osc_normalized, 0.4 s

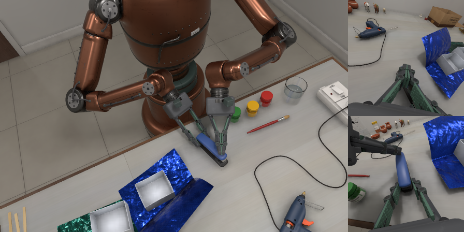R 589 -118 23, 77 20 -60, 26 -97 0, 37. L 691 -86 79, 71 -35 -62, -44 -90 0, 0. Camera 1038 -330 935, -54 15 -83, 42 90 -10

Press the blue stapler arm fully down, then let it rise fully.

[0.000, 0.000, 0.000, 0.000, 0.000, 0.000, 0.57, 0.009, 0.001, -0.093, 0.000, 0.000, 0.000, 1.00]
